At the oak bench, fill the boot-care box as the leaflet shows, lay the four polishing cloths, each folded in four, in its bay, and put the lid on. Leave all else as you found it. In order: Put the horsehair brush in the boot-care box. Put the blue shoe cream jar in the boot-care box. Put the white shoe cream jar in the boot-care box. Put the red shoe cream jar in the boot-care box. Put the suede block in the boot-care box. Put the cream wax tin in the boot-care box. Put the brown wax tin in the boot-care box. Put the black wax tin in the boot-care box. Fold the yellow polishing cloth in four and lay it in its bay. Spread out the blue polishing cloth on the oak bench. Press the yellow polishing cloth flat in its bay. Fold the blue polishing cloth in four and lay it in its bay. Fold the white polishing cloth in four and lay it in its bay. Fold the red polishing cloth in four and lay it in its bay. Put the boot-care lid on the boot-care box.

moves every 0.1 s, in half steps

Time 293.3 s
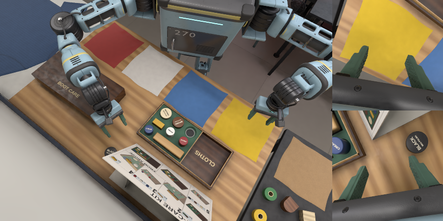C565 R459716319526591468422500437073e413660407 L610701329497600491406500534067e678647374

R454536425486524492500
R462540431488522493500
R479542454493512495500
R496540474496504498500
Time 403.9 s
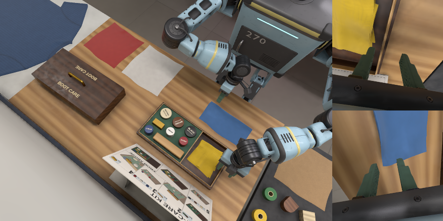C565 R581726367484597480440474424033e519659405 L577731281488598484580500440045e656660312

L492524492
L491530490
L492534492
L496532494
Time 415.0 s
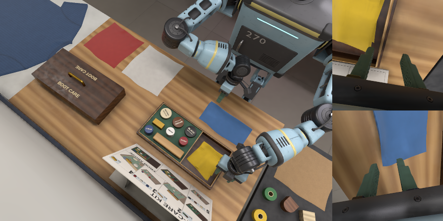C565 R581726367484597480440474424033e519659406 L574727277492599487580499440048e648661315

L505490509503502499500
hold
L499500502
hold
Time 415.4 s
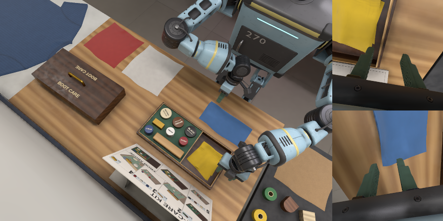C565 R581726367484597480440474424033e519659406 L575726278492599488579499439048e650661315

R500500500500502500503
R503498499497508497500 L502500510501498498500
R503498497493518495500 L503498523503498497500
R504498495491526496500 L505498533503500497500
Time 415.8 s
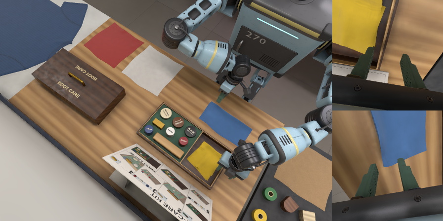C565 R582726367484596479434474429036e519660406 L575726280493599489580499440048e650661314

R508496492490532493505 L507496540505500498503
R510494493488534493500 L510498542506500496500e515492491
R508496492488534493504 L509496543506500496500
R508496492488534493500 L508496543506500496500
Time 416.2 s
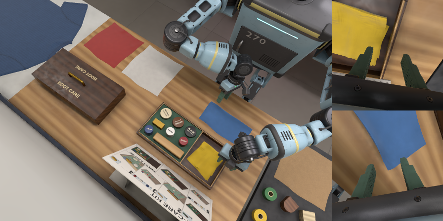C565 R583725365483595475418472450045e520663405 L577725289496600493580499440051e654660312

R506496492487536494503 L508496543506500496503
R508498491490534493500 L507498544509500495500
R509500489490534493500e513512490 L507500544509500495500
R510500487488534493500 L507502544506500496500
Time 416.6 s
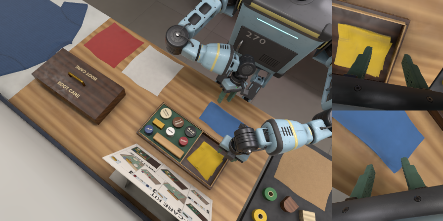C565 R585724363480594471407473477048e523667404 L579724299499600498580500440054e655660312

R510502487488534493504 L507504544506500496500
R511504485491534492500 L507506544507500494500
R512504481491534492500 L504506545509500495503
R516506479489534491500 L503508547509502495500
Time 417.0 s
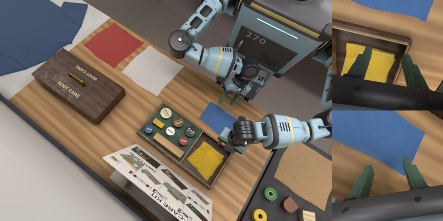C565 R587725360478593469402478504052e527672402 L580725309502600503580500440057e656661312

R514508478489534491504 L503510547507502494500
R514510478489534491500 L503510547507500494500
R515510476491534492500e524508484 L504510545509500495500e492504503
R517508477491534492500e525504483 L503512547509500495500
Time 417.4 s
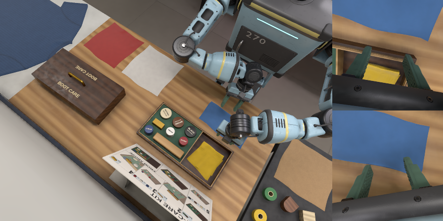C565 R591727355476591467406486531056e532676400 L581727319507599509579500439057e655663313

R517508477489534491504e522502484 L502510545509500495503
R517510477489534491500e522498484 L504510545509500495500
R514510478491532492500e522488479 L502508545507500494500
R511508481492526492500e517492486 L502508536506500496500
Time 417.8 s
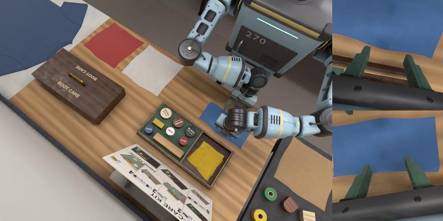C565 R594729350473590467416495555060e537675396 L582729329511598514579500439060e653665314

R508506486494518493500e512504492 L501508527505500498500
R505500493497510497500 L501502513503500499500
hold
hold
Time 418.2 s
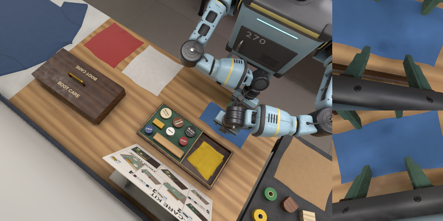C565 R595730348472590467422499562060e539676394 L583730333512598517579501439060e652666314

hold
R500510500 L500510500
R500518500 L500518500
R501526503 L500526500
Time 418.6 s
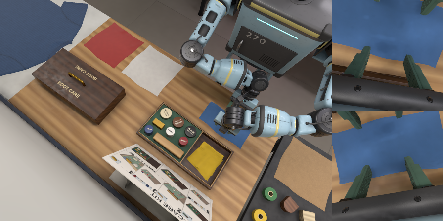C565 R595732348472590467422499562060e539677395 L583732333512598517579501439060e652667315

R501530503 L501530498
R499532502 L503534499
R500530500 L501534498
R500524500 L500526500
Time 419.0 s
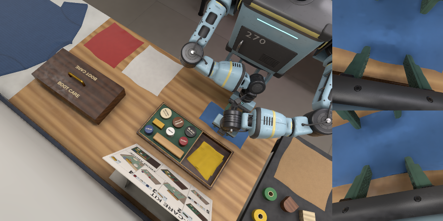C565 R595738348472590467422499562060e539680396 L583739333512598517579501439060e652671316

R501518503 L500520500
R500510500 L500510500
hold
R500500500
